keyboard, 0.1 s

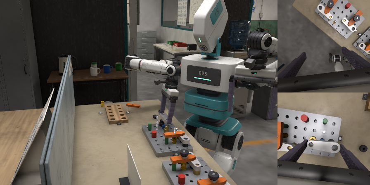R 143 535 1254, -14 99 -3, -22 0 98, 112. L 412 350 872, 0 100 0, -87 0 50, 128. Base. Camera 1476, 0 30 95, 100 0 0

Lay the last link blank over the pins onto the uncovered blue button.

R> a2 f1 s1 x10
